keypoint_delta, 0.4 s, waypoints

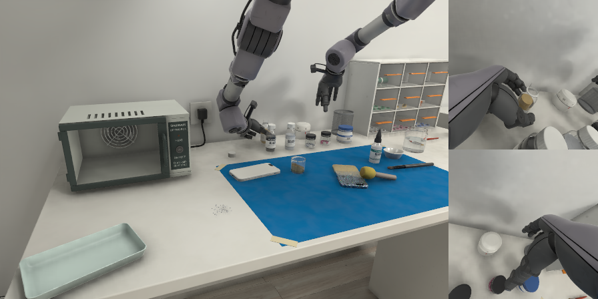R 384 235 1145, 0 100 0, 12 0 99, 96, tips 15 -12 123, 26 105 124, 5 106 125, -16 106 122, -40 102 103. L 154 324 1093, 81 50 30, 35 0 -94, 48, tips 15 -15 124, 23 -78 125, 5 -78 125, -11 -40 66, -27 -37 59. Base. Camera 373, 0 34 94, 100 0 0

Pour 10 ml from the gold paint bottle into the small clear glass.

R500500501 L500501500498500505503501495t500496500i500503500m500504500r500499501l500499499 B500500500
